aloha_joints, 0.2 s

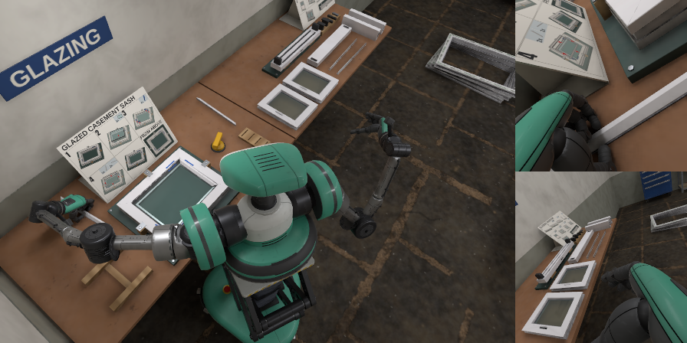R joints -16 28 98 135 81 -91 60, 253 -527 303, 78 35 -52, 41 -91 0, 96, tips 15 -12 123, 21 106 124, 4 106 125, -13 107 122, -28 104 102. L joints 89 71 -104 41 146 -73 -98, 480 584 -3, 0 -1 -100, -59 81 -1, 12, tips 18 -27 107, 18 -66 108, 6 -43 74, -10 -40 66, -22 -39 60. Torso joints 203. Base. Camera -328 257 1263, 47 -27 -84, -43 -90 5
[1.555, 1.237, -1.815, 0.716, 2.548, -1.276, -1.716, 0.13, 0.018, -0.027, 0.107, 0.018, -0.066, 0.108, 0.006, -0.043, 0.074, -0.010, -0.040, 0.066, -0.022, -0.039, 0.060, -0.275, 0.497, 1.715, 2.363, 1.415, -1.590, 1.052, 1.00, 0.015, -0.012, 0.123, 0.021, 0.106, 0.124, 0.004, 0.106, 0.125, -0.013, 0.107, 0.122, -0.028, 0.104, 0.102, 0.203, 0.000, 0.000, 0.000]

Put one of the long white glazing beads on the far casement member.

[1.541, 1.227, -1.812, 0.700, 2.558, -1.275, -1.727, 0.13, 0.017, -0.027, 0.107, 0.018, -0.066, 0.107, 0.006, -0.043, 0.074, -0.010, -0.040, 0.065, -0.021, -0.039, 0.060, -0.276, 0.498, 1.714, 2.365, 1.414, -1.590, 1.055, 1.00, 0.015, -0.012, 0.123, 0.021, 0.106, 0.124, 0.004, 0.106, 0.125, -0.013, 0.107, 0.122, -0.028, 0.104, 0.102, 0.203, 0.000, 0.000, 0.000]
